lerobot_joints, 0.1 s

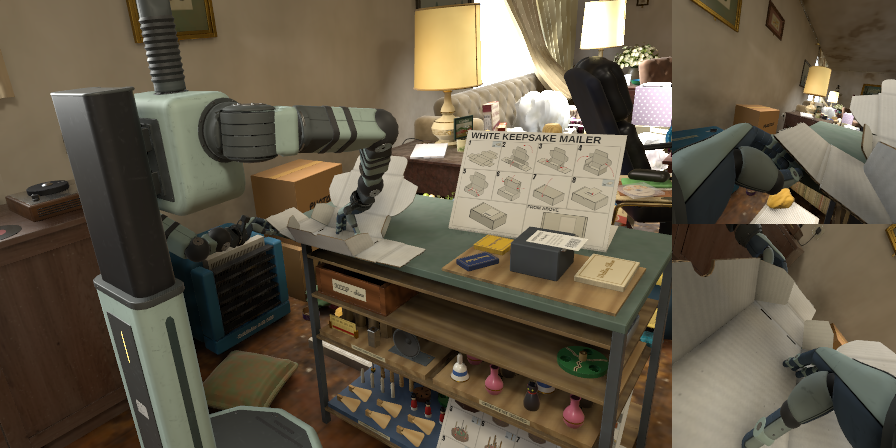R joints 84 18 56 71 16 -18 -105, 525 -17 731, 2 3 -100, 18 98 3, 81, tips 13 -14 102, 18 87 105, 2 94 103, -11 91 102. L joints -4 39 117 102 -67 15 -87, 429 209 737, 80 -44 -40, -56 -80 -23, 10, tips 13 -28 105, 17 -50 105, 3 -51 106, -11 -51 102. Torso joints 700. Base. Camera -503 -949 1283, 68 65 -35, 66 -74 -9
{"right_j1.pos": 84.0, "right_j2.pos": 17.9, "right_j3.pos": 55.9, "right_j4.pos": 70.8, "right_j5.pos": 16.3, "right_j6.pos": -18.2, "right_j7.pos": -105.0, "right_grip.pos": 100, "right_thumb_x.pos": 13.2, "right_thumb_y.pos": -14.2, "right_thumb_z.pos": 101.9, "right_index_x.pos": 17.6, "right_index_y.pos": 86.9, "right_index_z.pos": 105.0, "right_middle_x.pos": 2.3, "right_middle_y.pos": 94.2, "right_middle_z.pos": 103.4, "right_ring_x.pos": -11.0, "right_ring_y.pos": 90.6, "right_ring_z.pos": 102.4, "left_j1.pos": -3.8, "left_j2.pos": 39.3, "left_j3.pos": 116.9, "left_j4.pos": 102.4, "left_j5.pos": -67.0, "left_j6.pos": 14.8, "left_j7.pos": -87.2, "left_grip.pos": 12, "left_thumb_x.pos": 12.9, "left_thumb_y.pos": -28.2, "left_thumb_z.pos": 104.7, "left_index_x.pos": 17.2, "left_index_y.pos": -50.1, "left_index_z.pos": 105.3, "left_middle_x.pos": 3.2, "left_middle_y.pos": -50.8, "left_middle_z.pos": 105.5, "left_ring_x.pos": -10.7, "left_ring_y.pos": -51.3, "left_ring_z.pos": 102.0, "t1.pos": 700.5, "forward.pos": 0.0, "left.pos": 0.0, "turn_left.pos": 0.0}

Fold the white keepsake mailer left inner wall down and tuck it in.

{"right_j1.pos": 82.6, "right_j2.pos": 17.1, "right_j3.pos": 55.1, "right_j4.pos": 69.0, "right_j5.pos": 16.5, "right_j6.pos": -18.9, "right_j7.pos": -105.4, "right_grip.pos": 96, "right_thumb_x.pos": 12.2, "right_thumb_y.pos": -8.4, "right_thumb_z.pos": 103.9, "right_index_x.pos": 17.6, "right_index_y.pos": 87.0, "right_index_z.pos": 104.9, "right_middle_x.pos": 3.3, "right_middle_y.pos": 89.2, "right_middle_z.pos": 105.4, "right_ring_x.pos": -10.9, "right_ring_y.pos": 89.7, "right_ring_z.pos": 102.5, "left_j1.pos": -1.8, "left_j2.pos": 46.4, "left_j3.pos": 114.6, "left_j4.pos": 106.1, "left_j5.pos": -62.5, "left_j6.pos": 12.8, "left_j7.pos": -88.2, "left_grip.pos": 12, "left_thumb_x.pos": 13.1, "left_thumb_y.pos": -28.2, "left_thumb_z.pos": 104.8, "left_index_x.pos": 18.2, "left_index_y.pos": -51.2, "left_index_z.pos": 105.3, "left_middle_x.pos": 3.3, "left_middle_y.pos": -50.8, "left_middle_z.pos": 105.7, "left_ring_x.pos": -10.7, "left_ring_y.pos": -51.3, "left_ring_z.pos": 102.0, "t1.pos": 699.6, "forward.pos": 0.0, "left.pos": 0.0, "turn_left.pos": 0.0}
